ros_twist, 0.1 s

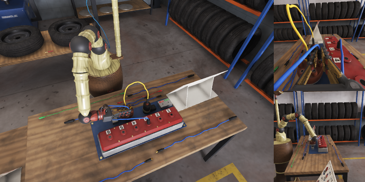R 594 5 163, 7 96 -26, 100 -7 0, 14. Base. Camera 1163 -216 1059, -59 30 -75, 44 90 1

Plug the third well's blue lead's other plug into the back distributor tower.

twist: {linear: {x: -0.001, y: 0.003, z: 0.001}, angular: {x: 0.00, y: 0.00, z: 0.00}}
gripper: {position: 0.000}
cmd_vel: {linear: {x: 0.000, y: 0.001}, angular: {z: 0.01}}
